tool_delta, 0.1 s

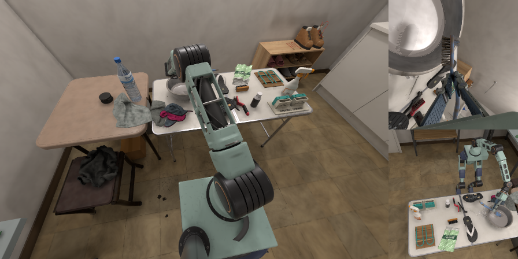R 9 546 838, 47 54 70, -31 -64 71, 9. Base. Camera 729, 0 83 55, 100 0 0

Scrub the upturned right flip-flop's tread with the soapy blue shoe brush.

R539528510504514492491 B500500500
